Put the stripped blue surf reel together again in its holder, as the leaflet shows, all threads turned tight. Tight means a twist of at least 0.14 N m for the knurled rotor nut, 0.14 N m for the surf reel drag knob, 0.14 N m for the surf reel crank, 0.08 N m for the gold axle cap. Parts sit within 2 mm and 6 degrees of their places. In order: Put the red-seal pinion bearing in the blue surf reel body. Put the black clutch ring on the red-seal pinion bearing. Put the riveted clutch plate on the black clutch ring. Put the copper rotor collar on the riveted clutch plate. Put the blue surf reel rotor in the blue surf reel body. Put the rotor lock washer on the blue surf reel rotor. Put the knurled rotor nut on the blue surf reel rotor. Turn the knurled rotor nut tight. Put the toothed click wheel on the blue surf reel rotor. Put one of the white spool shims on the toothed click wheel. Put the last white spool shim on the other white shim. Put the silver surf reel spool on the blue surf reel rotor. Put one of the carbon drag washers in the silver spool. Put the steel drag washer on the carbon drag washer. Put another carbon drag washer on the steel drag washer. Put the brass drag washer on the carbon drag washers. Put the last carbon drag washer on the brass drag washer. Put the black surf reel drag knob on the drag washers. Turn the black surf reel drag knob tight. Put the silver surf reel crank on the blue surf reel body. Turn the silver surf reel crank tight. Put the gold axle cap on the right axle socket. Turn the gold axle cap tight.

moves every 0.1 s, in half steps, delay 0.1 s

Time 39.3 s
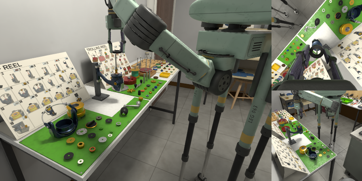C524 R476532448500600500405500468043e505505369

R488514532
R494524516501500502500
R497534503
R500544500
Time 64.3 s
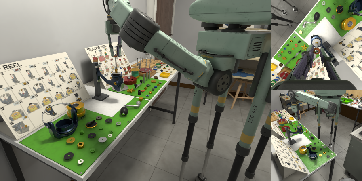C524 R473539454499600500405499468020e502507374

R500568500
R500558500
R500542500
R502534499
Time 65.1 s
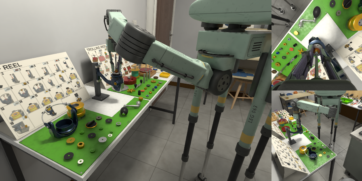C524 R473559454500600500405500468020e499516369

R500504500
hold
hold
R500502500500500500510
R500502500500500500506
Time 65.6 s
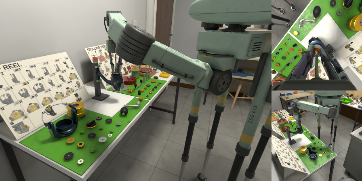C524 R473560454500600500405500468020e499516369

hold
hold
R500494500
R500482500
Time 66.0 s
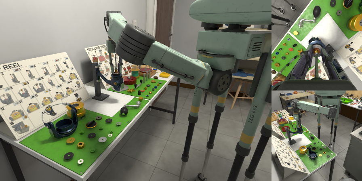C524 R473560454500600500405500468026e499516369

R500458500
R500432500
R500412500
R500404500
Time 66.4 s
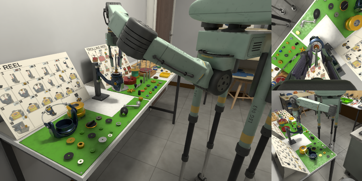C524 R473549454499600500405500468026e500512371

R498416496500500500540
R492442488499504498540
R479466468500510500540
R464486446498516501540
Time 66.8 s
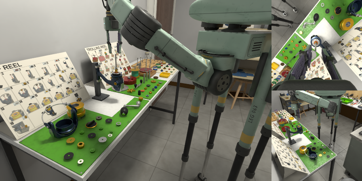C524 R472533452500600500405500470035e503505374

R450498426498524501537
R443508414500528500500
R439522407500530500500
R439536407500530500500
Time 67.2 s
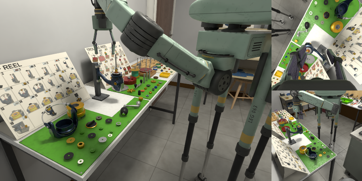C524 R461533436500600500401500488069e503509367

R443548414498528501500
R443556414498528501500e512526455
R444560418500528500500e514524458
R447560419500528500500
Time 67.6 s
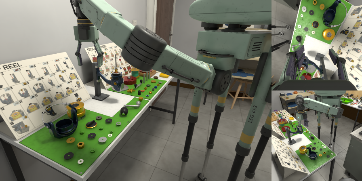C524 R448544417500600500400500510076e505517357

R447562419498528501500e510524469
R445560420499528503500e513516472
R447560419499526503500e507524477
R448562421500526500500e499534483
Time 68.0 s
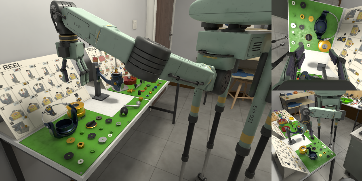C524 R437557399500600500405500530076e507522350

R454566429500522500500
R464572446499516503500
R478562466499508503500
R491540484
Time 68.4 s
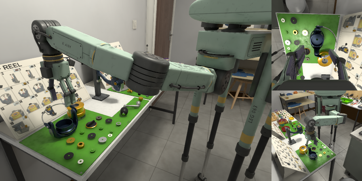C524 R428572385500600500410500544076e506530346

R497520495
R499510498
R499506498
hold
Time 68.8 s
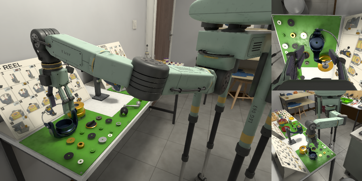C524 R427576384500600500410500544076e506534345

hold
R500500500
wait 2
R500512500
R500526500
R499546498
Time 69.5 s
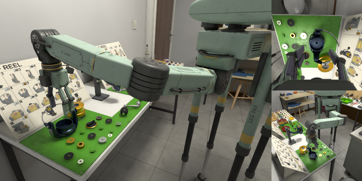C524 R427577384500600500410500544076e506534344

R500560500
R500566500
R500562500
R500546500
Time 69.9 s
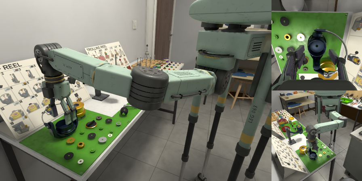C524 R427589384500600500410500544076e507540343

R500530500
R500512500
hold
hold
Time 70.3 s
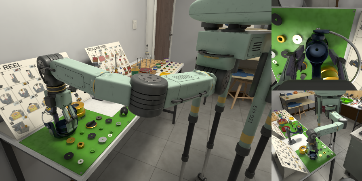C524 R427596384500600500410500544076e507543342

R500500500500500500482
hold
hold
hold
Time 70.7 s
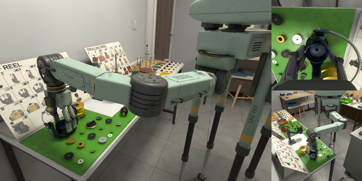C524 R427596384500600500410500544066e507543342

hold
hold
hold
hold
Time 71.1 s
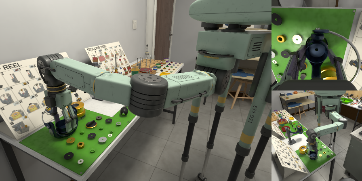C524 R427596384500600500410500544066e507543342

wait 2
R500488500
R500470500
R500442500
R500418500
R505400506
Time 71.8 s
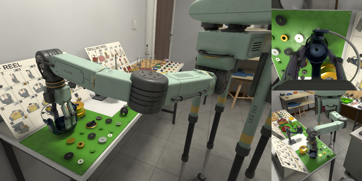C524 R427590384500600500410500544066e507540342

R509392516
R520396533
R532404549
R541414560
